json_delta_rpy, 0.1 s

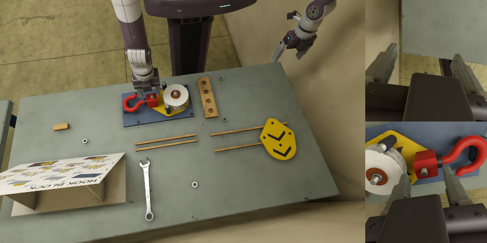R 345 -248 116, 0 0 -100, 1 -100 0, 58. L 280 341 149, 1 0 -100, -1 -100 0, 94. Base. Camera 792 -180 816, -39 6 -92, 15 99 0

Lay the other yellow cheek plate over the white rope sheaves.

{}
